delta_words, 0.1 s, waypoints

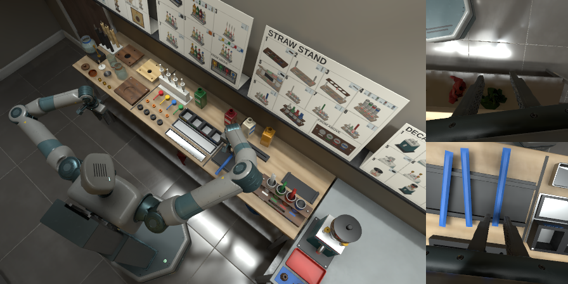R 83 1420 661, 2 100 3, -78 0 63, 28. L -676 1404 873, 0 100 0, -88 0 47, 55. Base. Camera 1488, -1 89 46, 100 2 0

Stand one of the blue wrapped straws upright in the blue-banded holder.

R right 2 down 13 near 1 close 3 L right 1 tipaway 0 B500501500
